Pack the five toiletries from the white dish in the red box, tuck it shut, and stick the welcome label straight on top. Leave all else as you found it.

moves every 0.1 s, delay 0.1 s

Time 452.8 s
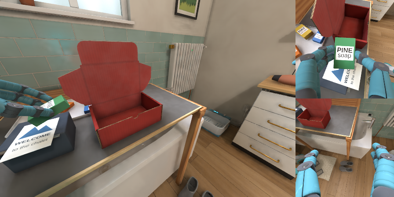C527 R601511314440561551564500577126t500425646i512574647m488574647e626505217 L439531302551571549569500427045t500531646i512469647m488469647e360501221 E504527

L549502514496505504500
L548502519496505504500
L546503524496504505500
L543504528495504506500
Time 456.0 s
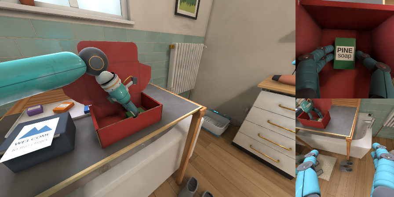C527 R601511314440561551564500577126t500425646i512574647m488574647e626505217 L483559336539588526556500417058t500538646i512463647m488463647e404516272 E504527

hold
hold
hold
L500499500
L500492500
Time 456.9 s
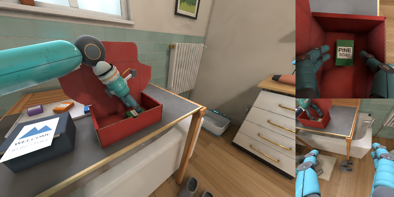C527 R601511314439561551564500577126t500425646i512574647m488574647e626505217 L482548334539588527556500417073t500545646i512456647m488456647e400512273 E504527

L481470470505495493500
L473482462506494491500e456504463
L468489460507493491500
L465494463507493492500
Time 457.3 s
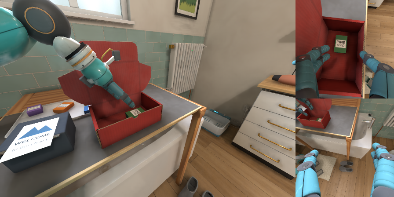C527 R601511314439561551564500577126t500425646i512574647m488574647e626505217 L473536321546581537563500422073t500545646i512456647m488456647e383512258 E504527

L462497467507492492500
L457500473506492493500
L453501480505492495500
L451502487503491497500
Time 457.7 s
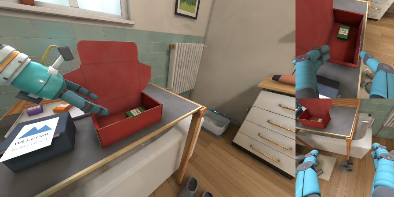C527 R601511314439561551564500577126t500425646i512574647m488574647e626505217 L455535308549571551572500430073t500545646i512456647m488456647e366509231 E504527

L450502493502490498500
L450502500501490499500
L451503507500489500500
L453503515499487501500e494487485
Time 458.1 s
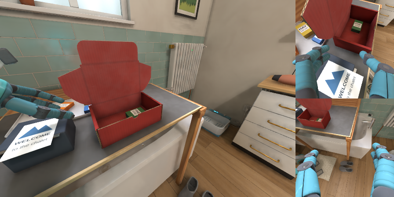C527 R601511314439561551564500577126t500425646i512574647m488574647e626505217 L433535306543568559581500442073t500545646i512456647m488456647e359501214 E504527

L456504522497486502500
L462505529495485503500
L471506536494484503500
L482506540493484503500
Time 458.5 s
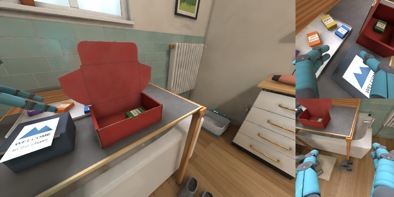C527 R601511314440561551564500577126t500425646i512574647m488574647e626505217 L415538317528572563592500460073t500545646i512456647m488456647e359500219 E504527

L490506542491485503500
L497506542491485503500
L502506542491485502500
L507506541490486501500
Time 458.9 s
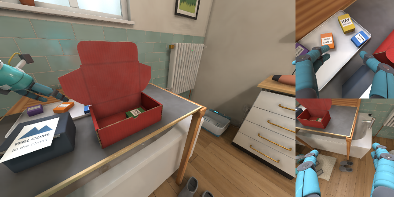C527 R601511314440561551564500577126t500425646i512574647m488574647e626505217 L411541336510581558598500483073t500545646i512456647m488456647e368505241 E504527

L511506540489486501500
L514505538489486501500
L516504536490487500500
L518504534490487499500
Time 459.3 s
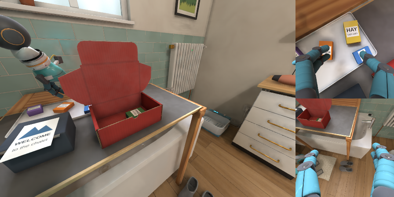C527 R601511314440562551564500577126t500425646i512574647m488574647e626505217 L415543353498590544600500504073t500545646i512456647m488456647e384506264 E504527

L519505531489487499500
L515503522492490499500
L507501510
hold
